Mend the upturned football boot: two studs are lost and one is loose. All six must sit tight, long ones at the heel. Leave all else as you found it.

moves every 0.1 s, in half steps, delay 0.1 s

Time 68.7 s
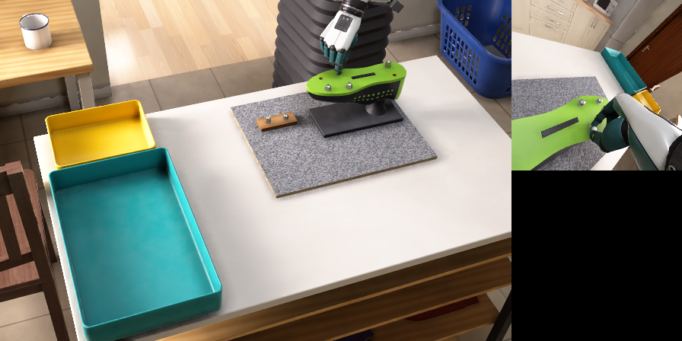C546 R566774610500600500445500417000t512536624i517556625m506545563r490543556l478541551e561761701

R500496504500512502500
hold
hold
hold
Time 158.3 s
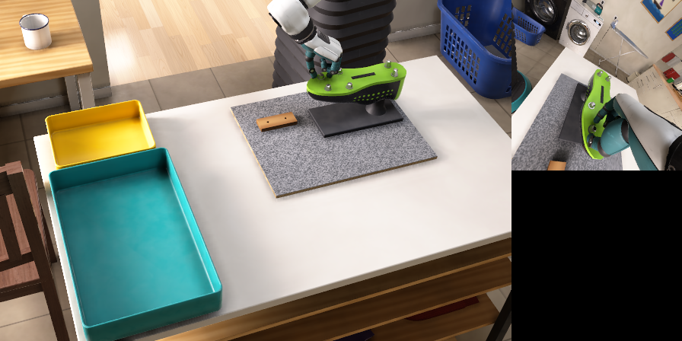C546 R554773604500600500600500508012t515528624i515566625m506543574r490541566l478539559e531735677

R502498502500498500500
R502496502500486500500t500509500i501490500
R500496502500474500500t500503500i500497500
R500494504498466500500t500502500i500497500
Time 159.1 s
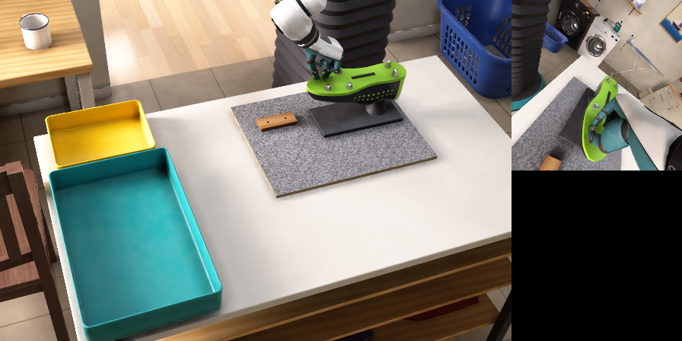C546 R554774604500600500595500532002t515534624i516559626m506543574r490541566l478539559e538727671

R498496504500550502500t500506498i501493498m500500499r500500499l501500499
R499496506500564500500t501511497i502489496m500500497r500500497l501500497
R498496504500574500500t502512496i502487495
R500496504500588500500t503512496i503486495m500500497r500500497
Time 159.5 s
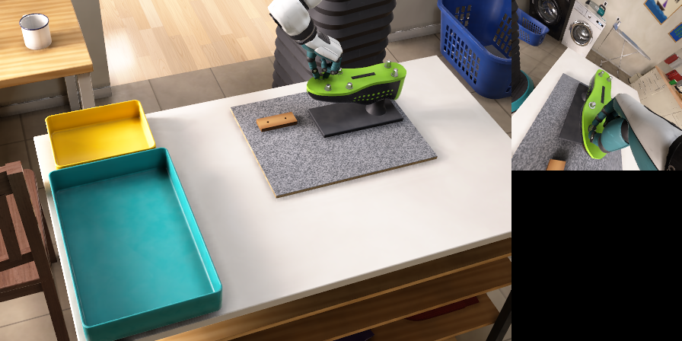C546 R554774604500600500600500498000t514535624i516558626m506544572r490541564l479539557e527739681

R500496504500598500500m500500497r500500497l501501498
R500496504498604498500m500500497l501501498
R500496504498606498500t503511497i501487495m500500497r500500497l500501498
R500496504498608500500
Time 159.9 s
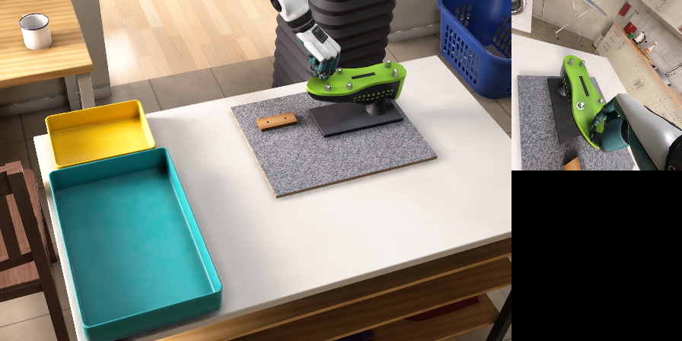C546 R553774604500600500578500437000t514536624i517558626m506544569r490541561l479540555e518749693

R502496504500612500500m500500497r500501497l500500498
R502496502500614500500
R500496502500616502500m500500497r500501498l500501498
R500496502500618502500
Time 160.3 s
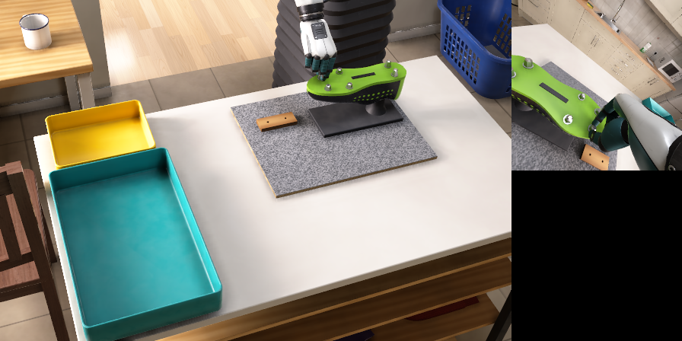C546 R553774604501600500512500401000t515536624i516558625m506544566r490541558l479540553e532758698

R502496502500620502500m500501498r500501498l500501499
R502496504500622502500
R502496504500622504500
R502496502500622504500
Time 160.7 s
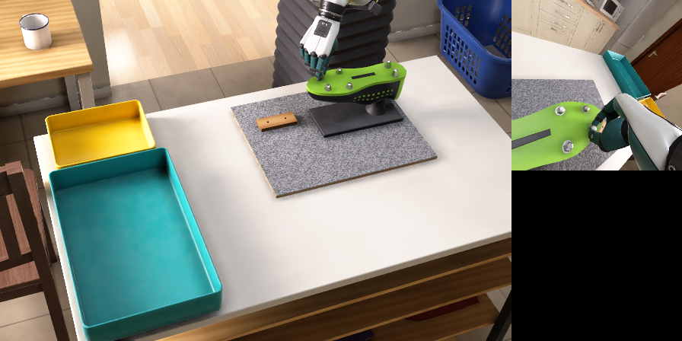C546 R553774604501600500436501423001t515536624i516557625m506545564r490542556l478541551e554757694

R502496502500622504500i502488496m500500499r499501500
R500494502500590502500t502506498i501494498
R500494502500546502500t501500500i500501500m500500501r500499500
R500496502500500502500t501498500i500502500m500500501r501499500
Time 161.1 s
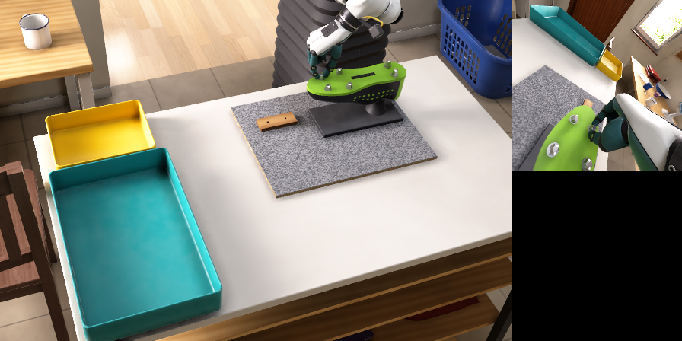C546 R553774604500600500402500483001t514535624i516558625m507545563r490543556l478541551e564746685

R500496504500470500500t501496500i499504500
R500496504500438500500t501494500i499507500m500500502r500499502l500499501
R500496502500408500500t501494500r500499504l501497503
R502496502500388500500t500497500m500498505l500498505
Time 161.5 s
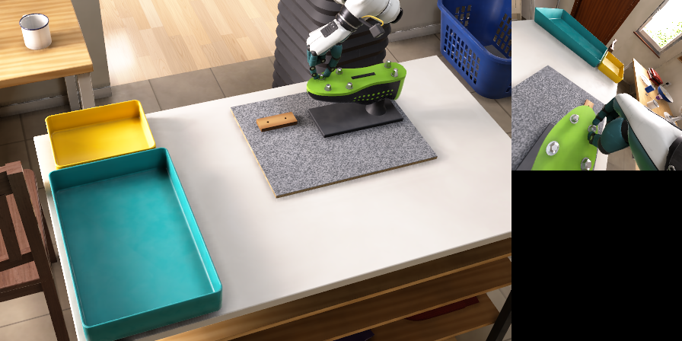C546 R553774604500600500410500457009t515530624i515563625m507545565r491541557l478541552e559753691

R500496502500382500500m500499504r500499506
R500496504500380500500l500500503
R500496502498380500500m500499504r499500504
R502496502500380498500r500500502l501500502
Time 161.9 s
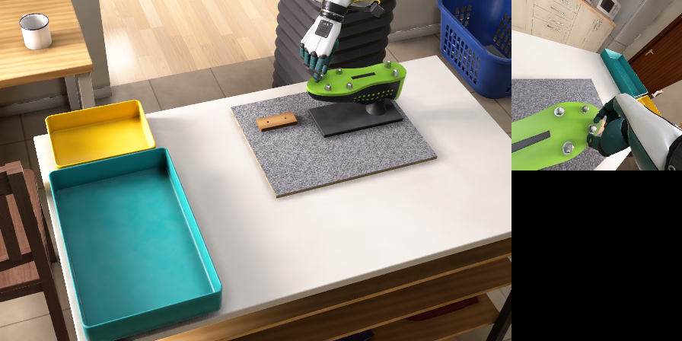C546 R553774604499600501470500405012t515528624i515566625m507544569r491540564l478539557e540760698

R502496502500384498500m500499503r500500502
R502496504500384498500m500500502l500500502
R502496504500390496500
R502496502502392496500m499501501l500500501
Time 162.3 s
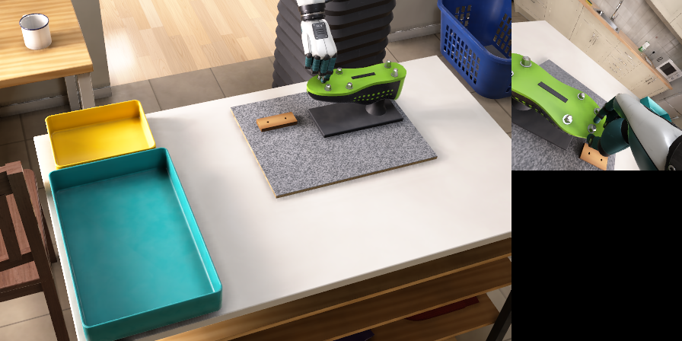C546 R553774604498600500548500412011t515528624i515566625m507542573r490540566l479539559e520752696

R502496502502394498500m499501501
R502496502502396498500
R502496502502400498500m500501501
R500496502502404498500
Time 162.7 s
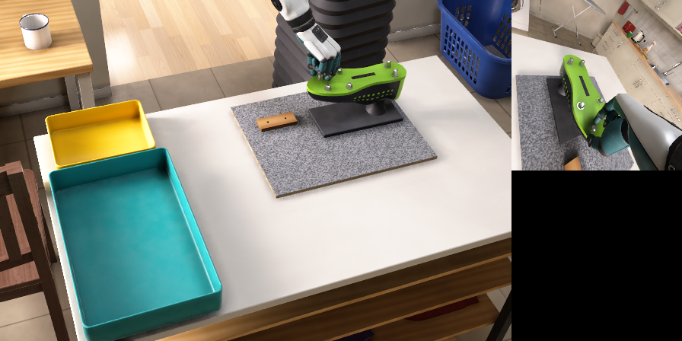C546 R553774604499600500594501466012t515528624i515566625m506543574r490540566l479539559e523742684

R502494504500418498500t500505500i500495500
R502494504500440500500
R502494504498460500500i500495500
R500494504500470500500t500504500i501494500
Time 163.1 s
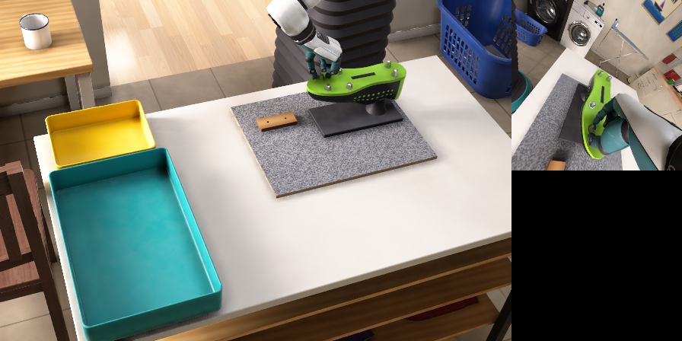C546 R554774604500600500599500517006t515532624i515562626m506544574r490540566l479539559e534732674

R501496506500476500500t500504500
Rt500504500
R500496504498510502500t500503499i500496499
R498496502500538502500t501507497i501492497m500500497r500501498l500501498
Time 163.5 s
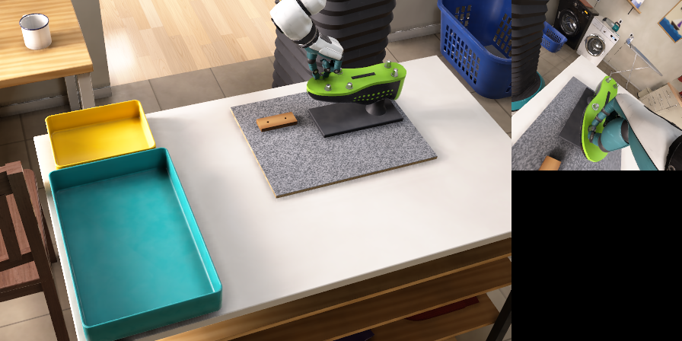C546 R554774604501600500596499529002t515534625i516558626m506544574r490540566l479539559e537729673

R498498504500558502500t501512496i502487495r500500497l501500497
R498496504500568500500m500500497l501500497
R498496504500582500500i502487495m500500497r500500497l501501497
R500496504500596500500m500500497r500500497l501500498
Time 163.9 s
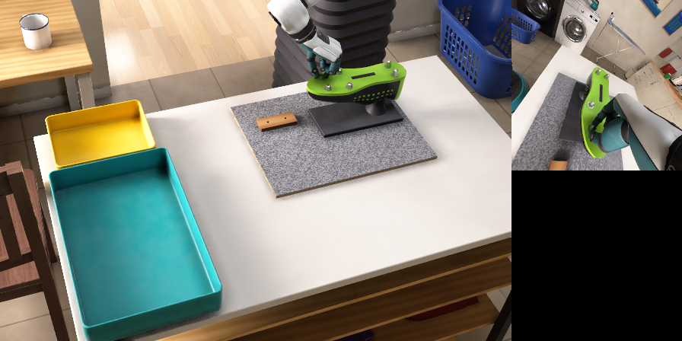C546 R554774604499600500600501490000t514536624i516558625m506544571r491540563l479539557e525740683

R500496504498604500500m500500497l500500498
R500496504498604500500t502511496m500500497r500500497l500500498
R500496504498608500500
R500496502498610500500t503511497m500500497r500501497l500501498
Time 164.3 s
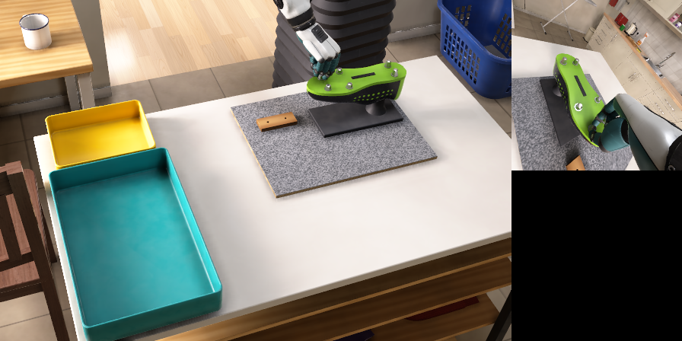C546 R553774604499600501570501428000t514536624i516558625m506544568r491540560l479540554e519751695

R500496502498614500500
R500496502500618500500m500500497l500501498
R500496502500620500500m500500497r499501499
R500496502500622502500
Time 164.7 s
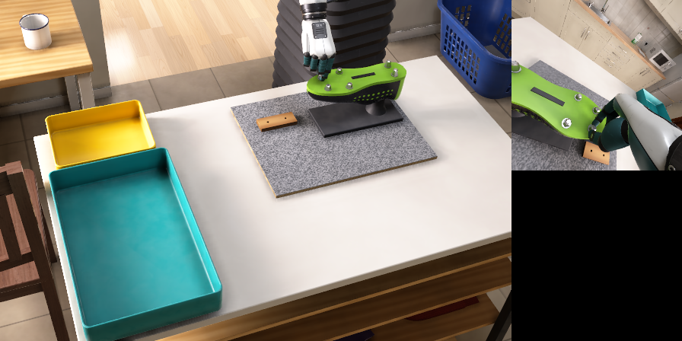C546 R553774604501600500498500400000t515536624i516558625m506544565r491541557l479541552e536759698

R502496504500620504500
R502496504500622504500t501512496i502488496m500501499r500501499l500501500
R502496504500622504500
R500496502500622502500
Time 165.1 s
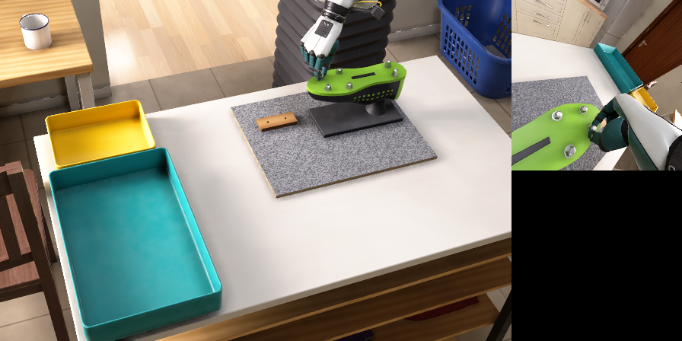C546 R553774604501600500425501433001t515535624i516557625m506545563r490542557l478541551e557755692

R500496504500608502500t501508497i501492497
R500494504500566502500t501502499i500498499
R500494504500518502500t501499500i500502500
R500494504500480502500t501497500i500504500
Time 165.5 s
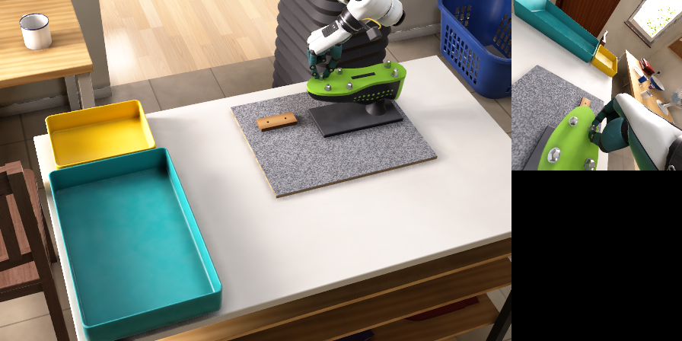C546 R553774604500600500401500487002t514534624i516558625m506545562r490542556l478542551e564746685

R500496504500452500500t501494500i499507500m500499501r500499501l500499501
R500496502500418500500t501493500i499507500m500498506r500499504l500500503
R502496502500394500500t500496500i499504500m500499505l500498505
R500496502500382500500m500499508r500499507l500499503
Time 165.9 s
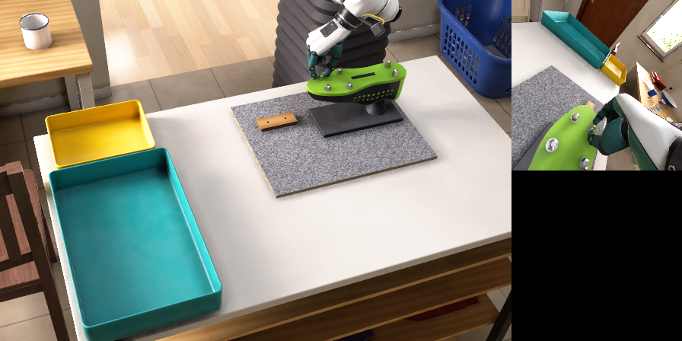C546 R553774604500600500414500449011t515528624i515565625m507544566r490541559l478541553e557755692

R502496502500394500500l501497504
R500496502498434500500m500500505r500499505l501499503
Rr500500502l501499503
R504496502500496498500m500500502r500500501
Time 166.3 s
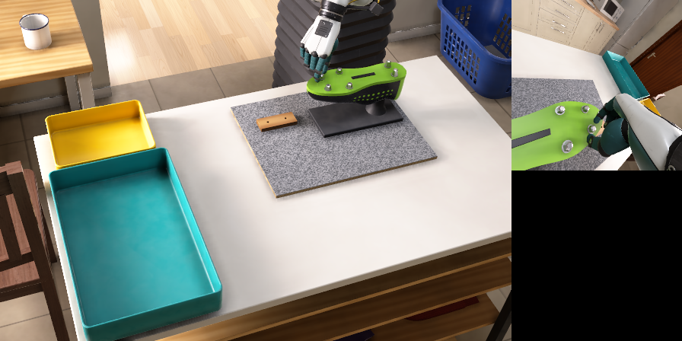C546 R553774604499600500457500410012t515528624i515566625m507543572r490540565l479539558e546759697

Rl500500501
hold
hold
hold
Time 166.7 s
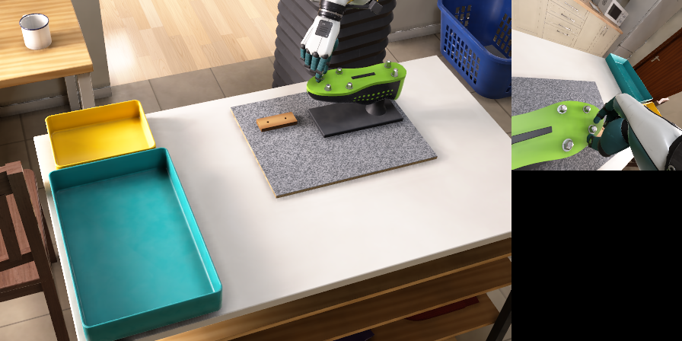C546 R554773604500600500458500409011t515528624i515566625m507543574r490540566l479539559e546759697

R498496504
R498496504
hold
hold
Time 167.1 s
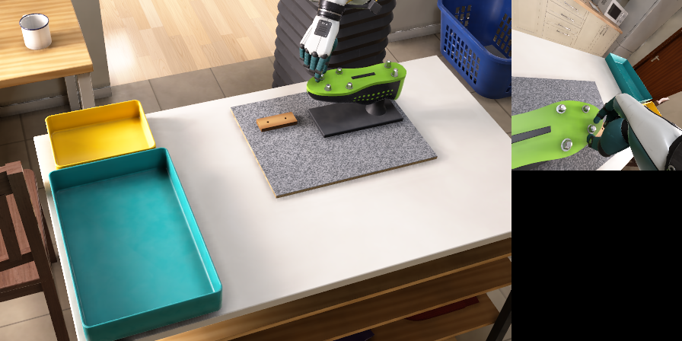C546 R553773604500600500458500409011t515528624i515566625m507543574r490540566l479539559e546759697

R500496502500488500500t500508500i500495500
R500496502500474500500t500509500
R498496504498468500500t500504500
R500498504498470500500t500504500i500495500
